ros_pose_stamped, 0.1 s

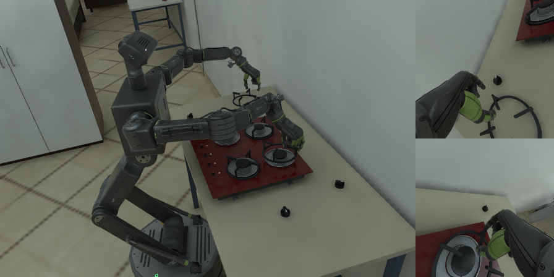R 624 -107 131, -2 1 -100, 86 -50 -2, 26, tips 13 18 124, 14 74 125, 6 45 63, -10 43 56, -22 42 51. L 528 541 94, 1 0 -100, -87 50 -1, 38, tips 15 -10 125, 15 -82 126, 6 -43 74, -10 -40 66, -22 -39 59. Base. Camera 374 -1249 983, -7 83 -56, 99 0 -11
right_pose: {position: {x: 0.6240, y: -0.1075, z: 0.1308}, orientation: {x: -0.867, y: -0.498, z: 0.006, w: 0.010}}
right_gripper: {position: 0.0263}
right_thumb: {thumb_x: 0.0133, thumb_y: 0.0182, thumb_z: 0.1243}
right_index: {index_x: 0.0139, index_y: 0.0738, index_z: 0.1251}
right_middle: {middle_x: 0.0064, middle_y: 0.0451, middle_z: 0.0627}
right_ring: {ring_x: -0.0102, ring_y: 0.0430, ring_z: 0.0558}
right_little: {little_x: -0.0219, little_y: 0.0416, little_z: 0.0507}
left_pose: {position: {x: 0.5279, y: 0.5413, z: 0.0938}, orientation: {x: -0.500, y: 0.866, z: -0.001, w: 0.003}}
left_gripper: {position: 0.0377}
left_thumb: {thumb_x: 0.0154, thumb_y: -0.0102, thumb_z: 0.1246}
left_index: {index_x: 0.0147, index_y: -0.0824, index_z: 0.1255}
left_middle: {middle_x: 0.0062, middle_y: -0.0434, middle_z: 0.0740}
left_ring: {ring_x: -0.0098, ring_y: -0.0403, ring_z: 0.0655}
left_little: {little_x: -0.0215, little_y: -0.0393, little_z: 0.0592}
base: {forward: 0.0000, left: 0.0000, turn_left: 0.000}

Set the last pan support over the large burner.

right_pose: {position: {x: 0.6241, y: -0.1070, z: 0.1287}, orientation: {x: -0.867, y: -0.498, z: 0.007, w: 0.014}}
right_gripper: {position: 0.0109}
right_thumb: {thumb_x: 0.0149, thumb_y: 0.0451, thumb_z: 0.1174}
right_index: {index_x: 0.0186, index_y: 0.0478, index_z: 0.1183}
right_middle: {middle_x: 0.0064, middle_y: 0.0443, middle_z: 0.0632}
right_ring: {ring_x: -0.0106, ring_y: 0.0425, ring_z: 0.0555}
right_little: {little_x: -0.0215, little_y: 0.0416, little_z: 0.0506}
left_pose: {position: {x: 0.5266, y: 0.5406, z: 0.0721}, orientation: {x: -0.500, y: 0.866, z: -0.001, w: 0.003}}
left_gripper: {position: 0.0375}
left_thumb: {thumb_x: 0.0154, thumb_y: -0.0095, thumb_z: 0.1246}
left_index: {index_x: 0.0146, index_y: -0.0823, index_z: 0.1255}
left_middle: {middle_x: 0.0063, middle_y: -0.0434, middle_z: 0.0741}
left_ring: {ring_x: -0.0098, ring_y: -0.0402, ring_z: 0.0652}
left_little: {little_x: -0.0212, little_y: -0.0393, little_z: 0.0586}
base: {forward: 0.0002, left: -0.0001, turn_left: 0.000}
